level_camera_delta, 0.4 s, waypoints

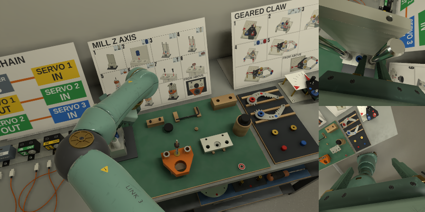R 497 311 297, 0 100 0, 100 0 2, 110. L -201 631 380, -57 81 -13, -23 0 97, 30. Base. Camera 737, -6 82 58, 100 7 0

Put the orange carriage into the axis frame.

R500500499 L546443504500508498498 B500500500
